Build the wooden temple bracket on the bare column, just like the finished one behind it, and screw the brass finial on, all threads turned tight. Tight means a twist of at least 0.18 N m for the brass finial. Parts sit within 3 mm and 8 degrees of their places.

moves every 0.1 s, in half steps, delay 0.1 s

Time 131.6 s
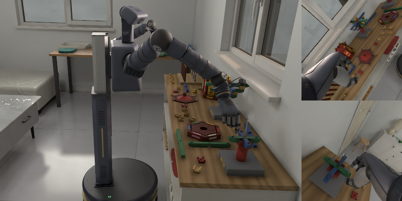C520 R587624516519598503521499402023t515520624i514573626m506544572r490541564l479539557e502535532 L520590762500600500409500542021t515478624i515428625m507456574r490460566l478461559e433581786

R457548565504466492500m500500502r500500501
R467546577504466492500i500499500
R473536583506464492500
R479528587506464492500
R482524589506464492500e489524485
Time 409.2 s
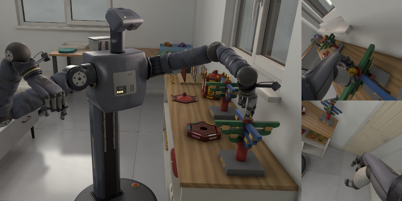C520 R421590457500600500594500466029t515516625i515577626m507543574r490540566l478539559e357605486 L605610512500600500442500418022t516473624i524436625m506435625r490460563l479461557e578552570

L501498502500598500500r500500497l501500498
L501498502500604500500r500500497l500500498
L501498502500604500500r500500497l500500498e523498591
L501500502498602501500
L501500502498602501500r500499497l500499498e519518596
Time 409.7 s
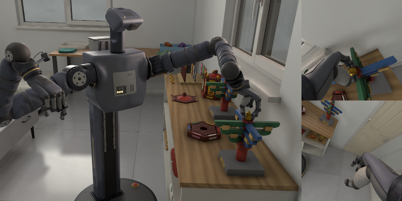C520 R420590457500600500594500466029t515516625i515577626m507543574r490540566l478539559e357605486 L605610512500600500400500500022t516473624i524436625m506435625r490460560l479460554e584550593

L501498502500602500500
L501498502500602500500
L501500502498600501500r499499498l500499499
L502500503498594501500e505532555
L502498503498586501500
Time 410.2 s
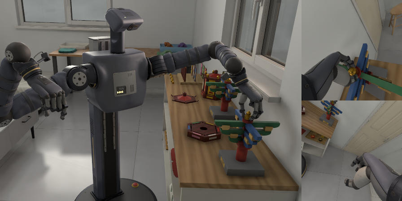C520 R421590457500600500594500466029t515516625i515577626m507543574r490540566l478539559e357605486 L604610512500600500442500581022t516473624i524436625m506435625r490458556l478459552e587559613

L503500501498582501500
L503500501498582501500
L503498501500584500500e512546481
L504498500501588502500e514556461
L503500501499594503500
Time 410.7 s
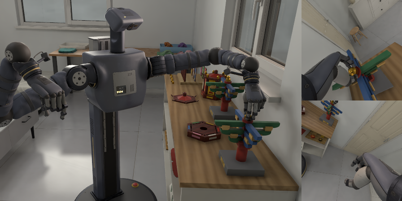C520 R420590457500600500594500466029t515516625i515577626m507543574r490540566l478539559e357605486 L604610512501600501518499598022t517473624i524436625m506435625r490458556l478458551e590569611

L503500501499598503500
L503500501501602502500t498482495r500499499l500500499
L502500499501604502500
L502500499501604502500e480490374
L502498499501576502500
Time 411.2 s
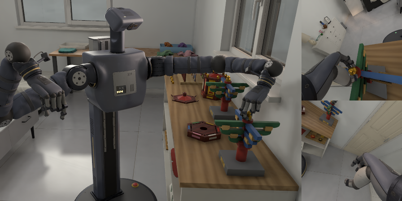C520 R420590457500600499594500466029t515516625i515577626m507543574r490540566l478539559e357605486 L605610513501600499591500542022t517472624i524435625m506435625r490457555l478458551e588572585

L502498499501534502500
hold
hold
L500500500500500500500
hold
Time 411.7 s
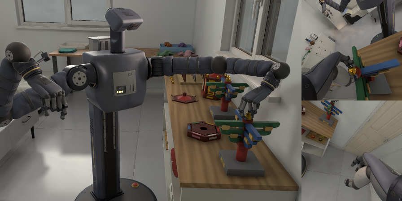C520 R421590457500600500594500466029t515516625i515577626m507543574r490540566l478539559e357605486 L605610513501600499596500528022t517472624i524435625m506435625r490457555l478458551e587571580

hold
hold
hold
L500500500500500500500
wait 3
L502500499501490502500t498488497i499507499m500507498
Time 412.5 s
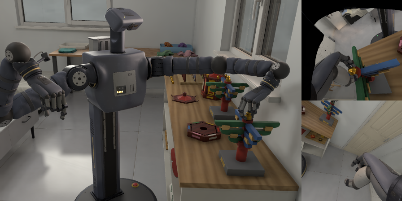C520 R420590457500600500594500466029t515516625i515577626m507543574r490540566l478539559e357605486 L605610513501600499596500528022t516472624i524435625m506435625r490457555l478458551e587571580

L502498499503476501500t500497500i500502500m500502500
L502500499503444501500t500501500i500499500m500499500
L502500499500410500500t501502500i500497500m500498500e518502606
L501500502498396501500t501503500i500496500m500496500
L499500503498394501500t501505500i500495500m500494500r500500501l500500501
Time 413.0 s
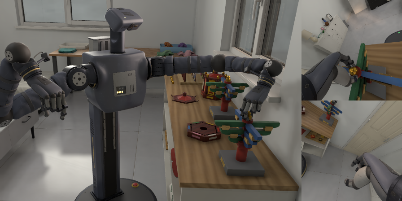C520 R421590457500600500594500466029t515516625i515577626m507543574r490540566l478539559e357605486 L605610513500600501563499577028t516475625i525432626m507432626r490457555l478458551e590572599

L500500500498400501500t500504500i499495500m500494500r500501504l500501504e497488588
L499500498498406501500t499503500r500503505l501503504
L498500501500410500500m500499500r500502506l501501504
L498500501500412500500r500501503
L500500500498414501500r500500502l500500502
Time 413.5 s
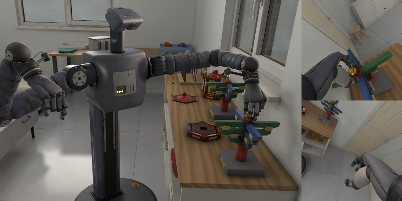C520 R421590457500600500594500466029t515516625i515577626m507543574r490540566l478539559e357605486 L605610513500600501480499598038t516479625i524427626m507427626r490460562l478460556e589568615

L500500500500414500500r500500502l500500502
L499500498500412500500r500500502e498472473
L501498497500406500500r500500502l501500502
L502498499500398500500r500500502
L500500500502394499500e494468417
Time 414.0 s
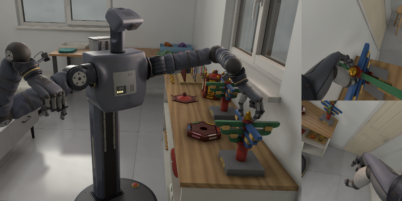C520 R420590457500600500594500466029t515516625i515577626m507543574r490540566l478539559e357605486 L605610513499600500412500548038t515479625i524427626m507427626r490460565l479460559e588562606

L500500500502394499500r500500501l500500501
L501498497502394499500
L499502498501392502500e479484403
L497504499501394502500e469474402
L498500501503394501500e460468407
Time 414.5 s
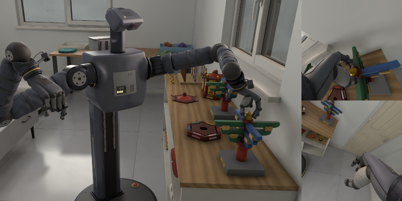C520 R421590457500600500594500466029t515516625i515577626m507543574r490540566l478539559e357605486 L605610513500600500412500452038t515479625i524427626m507427626r490460566l478461559e584555581

L500498500502394499500e458476411
L500498500500398500500e464498421
L500500500500430500500
hold
L500500500500496500500
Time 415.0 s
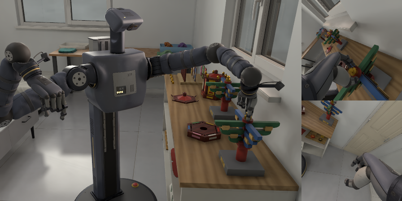C520 R421590457500600500594500466029t515516625i515577626m507543574r490540566l478539559e357605486 L605610512500600500465500406038t515479625i524427626m507427626r490460566l478460559e576554565

hold
Lt500496500i500504500m500503500
L500500500500502500500t500494500i500506500m500506500
L500500500500504500500t500494500i500506500m500506500
L501500502500504500500t499495500i500506500m500506500
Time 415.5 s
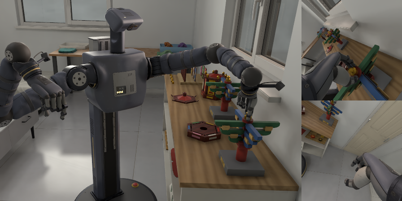C520 R421590457500600500594500466029t515516625i515577626m507543574r490540566l478539559e357605486 L605610512500600500464500407027t516475625i524432626m507432626r490460566l478460559e576554565

L501500502500504500500t499499500i500506500m500506500
L500500500500504500500i500507500m500506500
L500500500500504500500t500492498i499503499m499503499
L499500498500504500500t501484496i499505498m499505497r500500498l501500498
L499500498500508500500t502478494i498508497m499508496r500500497
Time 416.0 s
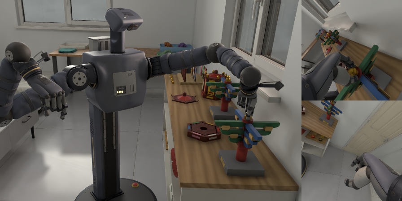C520 R421590457500600500594500466029t515516625i515577626m507543574r490540566l478539559e357605486 L605610513500600500461500408023t515474625i524436626m506435626r490460565l479461559e576554566

L500500500500540500500t502479494r500500497l501500497
L501500502498580501500i498511497m500510496r500500497e518474557
L501500502498602501500r500500497l500500498
L501500502500606500500t501480494r500500497l500500498
L501500502500608500500t500480494r500500497l500500498e524494593
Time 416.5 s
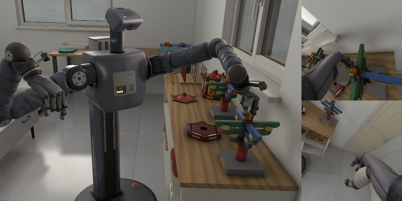C520 R420590457500600500594500466029t515516625i515577626m507543574r490540566l478539559e357605486 L605610512500600500410500456022t516473625i523436626m506436625r490460561l479460555e581550581

L500500500500608500500
L500500500500608500500r500499497l500499498e521518600
L501500502500606500500
L501500502500604500500
L501500502501600502500t499480494r500499499l500499498e510536574
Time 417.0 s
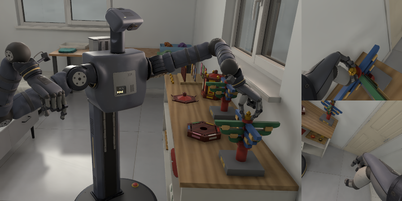C520 R421590457500600500594500466029t515516625i515577626m507543574r490540566l478539559e357605486 L604610512501600500416500553022t516473625i523436626m506436625r490459557l478459552e587555607

L501500502499594503500
L503500501498588501500
L503500501498584501500t498480494r499498499
L503500501501582502500
L502500499501582502500e508532483
